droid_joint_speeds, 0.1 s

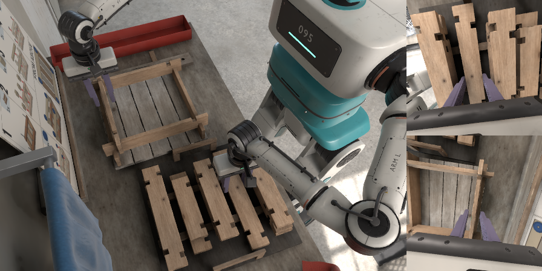R joints 101 29 -108 57 -75 85 -56, 604 -266 955, 0 -1 -100, 99 -15 0, 34. L joints 77 35 -94 114 76 -84 -21, 378 114 834, 0 0 -100, 98 -18 0, 49. Torso joints 364. Base. Camera 658 411 1709, -27 -47 -84, -87 49 1

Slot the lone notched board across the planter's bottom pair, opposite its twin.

[0.00, -0.11, 0.00, -0.11, 0.12, 0.19, 0.34, 0.73, 0.14, 0.03, 0.13, 0.09, 0.19, -0.15, 0.02, 0.69, 0.000, 0.000, 0.000, 0.00]
